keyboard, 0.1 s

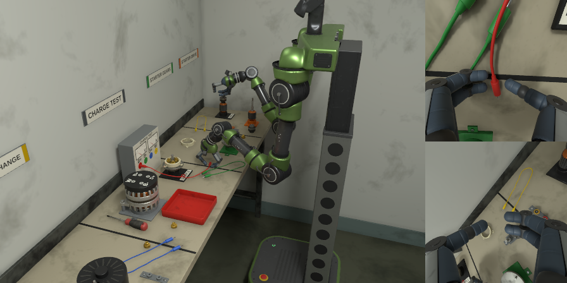R 11 706 2059, -65 70 31, 74 46 49, 25, tips 0 -22 130, 12 21 131, -12 21 131. L -32 965 1657, 0 100 0, -93 -1 38, 26, tips 0 22 128, 12 -21 130, -12 -21 131. Base. Camera 964, -1 44 90, 100 2 0

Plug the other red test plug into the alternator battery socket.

L> r3 q1 z3
